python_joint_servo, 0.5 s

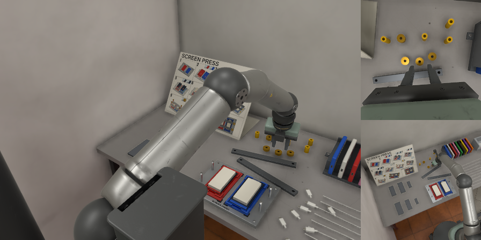R joints 102 57 4 68 4 39 -23, -53 -710 62, 5 -28 -96, -98 -19 0, 34. Torso joints 527. Camera -318 177 757, 54 -64 -55, -79 -62 -5
arm.servo_j([1.772, 0.996, 0.075, 1.191, 0.062, 0.681, -0.400])
arm.gripper.move(0.034)
torso.move(0.527)

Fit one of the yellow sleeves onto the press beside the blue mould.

arm.servo_j([1.779, 1.250, 0.130, 0.710, 0.077, 0.811, -0.492])
